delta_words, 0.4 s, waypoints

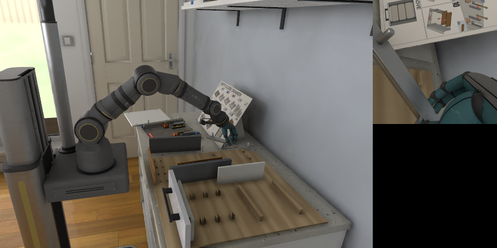R 217 527 1095, 22 96 -20, 68 -1 73, 18, tips 13 24 104, 19 55 105, 6 55 105. Base. Camera 627, 1 37 93, 100 -2 0

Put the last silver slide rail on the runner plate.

R left 10 up 4 tipaway 1 cw 25 tipleft 1 close 15t501524491i499489497m499489495 B500500500
